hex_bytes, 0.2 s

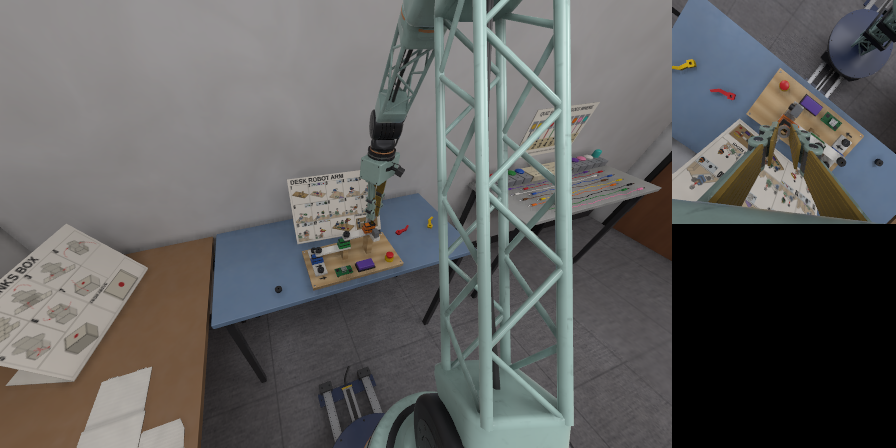R 148 594 743, 0 100 0, -67 0 -75, 22. Base. Camera 826, 0 66 75, 100 0 0

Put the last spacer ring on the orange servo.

804807839800800800FF1800800800
